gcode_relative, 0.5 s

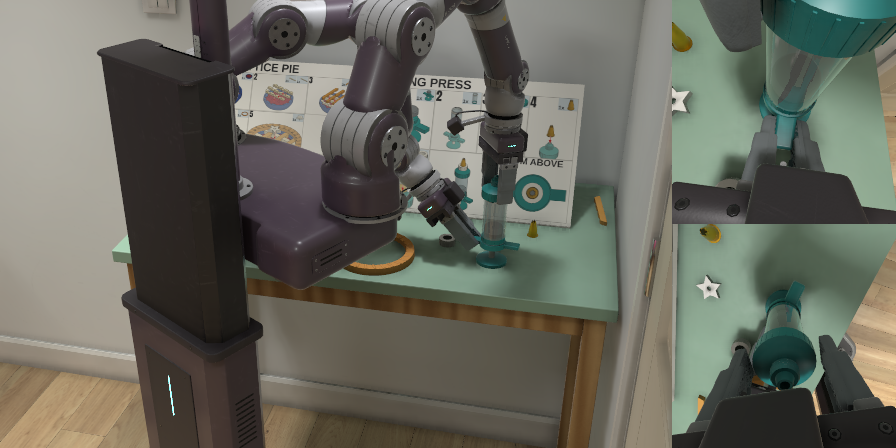R 454 -165 957, -2 0 -100, -53 -85 1, 64. L 437 -125 841, 26 -62 -74, -92 -38 0, 17. Base. Camera -810 -999 1679, 62 63 -47, 70 -71 -2

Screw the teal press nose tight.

T1 G91 G1 X0.0 Y0.2 Z-0.3 A0.4 B-0.4 C58.5 S64.1
T2 G91 G1 X0.0 Y0.0 Z0.0 A0.0 B0.0 C0.0 S0.3
